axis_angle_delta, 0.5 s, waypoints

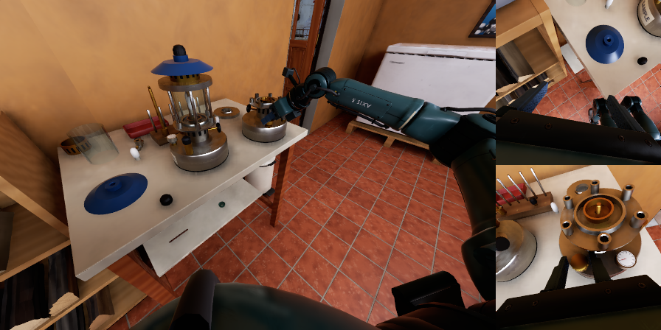R 638 -224 92, 62 37 -69, 52 -86 0, 39. L 320 379 146, 41 -11 -91, -26 -97 0, 110. Base. Camera 112 -20 345, 75 -18 -64, -23 -97 0

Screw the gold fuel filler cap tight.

right position: 0.1 0.0 0.0; rotation: 0.03 -0.03 1.00 15.3
left position: 0.0 0.0 0.0; rotation: 0.49 0.23 -0.84 0.2
base: 0.0 0.0 0.0
